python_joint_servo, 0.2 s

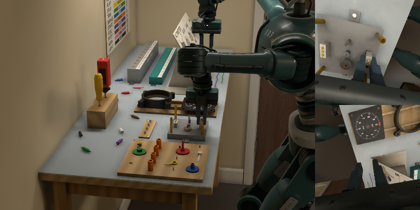R joints 136 58 -122 125 -66 85 -32, 351 -239 215, -1 -1 -100, 100 1 -1, 24. L joints 97 23 -112 119 87 -70 5, 335 52 38, -1 0 -100, -100 0 1, 11. Torso joints 408. Base. Camera 181 1768 809, 17 -91 -38, -98 -18 -1
right.servo_j([2.381, 1.013, -2.137, 2.173, -1.152, 1.488, -0.561])
right.gripper.move(0.024)
left.servo_j([1.687, 0.407, -1.950, 2.073, 1.511, -1.228, 0.089])
left.gripper.move(0.011)
torso.move(0.408)
base.move(0.000, 0.000, 0.000)

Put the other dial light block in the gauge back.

left.servo_j([1.671, 0.402, -1.962, 2.063, 1.491, -1.218, 0.098])
left.gripper.move(0.000)
